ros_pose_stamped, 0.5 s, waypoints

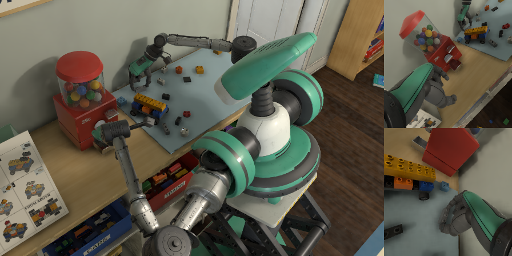R 681 -45 33, 0 0 -100, 36 93 0, 29, tips 15 15 125, 15 75 126, 7 43 74, -10 40 66, -21 39 59. L 393 335 179, 0 -1 -100, -92 38 0, 29, tips 15 -17 124, 15 -77 126, 6 -44 74, -10 -40 66, -22 -39 59. Base. Camera -280 829 1140, 42 -55 -72, -75 -66 6
right_pose: {position: {x: 0.6811, y: -0.0449, z: 0.0325}, orientation: {x: -0.185, y: -0.983, z: -0.001, w: 0.001}}
right_gripper: {position: 0.0288}
right_thumb: {thumb_x: 0.0146, thumb_y: 0.0153, thumb_z: 0.1245}
right_index: {index_x: 0.0146, index_y: 0.0749, index_z: 0.1256}
right_middle: {middle_x: 0.0066, middle_y: 0.0433, middle_z: 0.0744}
right_ring: {ring_x: -0.0097, ring_y: 0.0401, ring_z: 0.0658}
right_little: {little_x: -0.0215, little_y: 0.0388, little_z: 0.0593}
left_pose: {position: {x: 0.3930, y: 0.3347, z: 0.1786}, orientation: {x: 0.555, y: -0.832, z: 0.005, w: 0.003}}
left_gripper: {position: 0.0287}
left_thumb: {thumb_x: 0.0151, thumb_y: -0.0167, thumb_z: 0.1242}
left_index: {index_x: 0.0152, index_y: -0.0773, index_z: 0.1255}
left_middle: {middle_x: 0.0060, middle_y: -0.0437, middle_z: 0.0743}
left_ring: {ring_x: -0.0099, ring_y: -0.0401, ring_z: 0.0663}
left_little: {little_x: -0.0216, little_y: -0.0386, little_z: 0.0593}
base: {forward: 0.0000, left: 0.0000, turn_left: 0.000}

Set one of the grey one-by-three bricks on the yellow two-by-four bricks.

right_pose: {position: {x: 0.6630, y: -0.0301, z: 0.0959}, orientation: {x: -0.312, y: -0.950, z: 0.004, w: 0.001}}
right_gripper: {position: 0.0124}
right_thumb: {thumb_x: 0.0159, thumb_y: 0.0352, thumb_z: 0.1214}
right_index: {index_x: 0.0168, index_y: 0.0558, index_z: 0.1215}
right_middle: {middle_x: 0.0066, middle_y: 0.0434, middle_z: 0.0691}
right_ring: {ring_x: -0.0097, ring_y: 0.0400, ring_z: 0.0602}
right_little: {little_x: -0.0204, little_y: 0.0403, little_z: 0.0547}
left_pose: {position: {x: 0.3929, y: 0.3347, z: 0.1786}, orientation: {x: 0.555, y: -0.832, z: 0.005, w: 0.003}}
left_gripper: {position: 0.0286}
left_thumb: {thumb_x: 0.0154, thumb_y: -0.0163, thumb_z: 0.1249}
left_index: {index_x: 0.0150, index_y: -0.0768, index_z: 0.1257}
left_middle: {middle_x: 0.0060, middle_y: -0.0438, middle_z: 0.0743}
left_ring: {ring_x: -0.0099, ring_y: -0.0400, ring_z: 0.0664}
left_little: {little_x: -0.0213, little_y: -0.0385, little_z: 0.0592}
base: {forward: -0.0001, left: -0.0001, turn_left: 0.000}
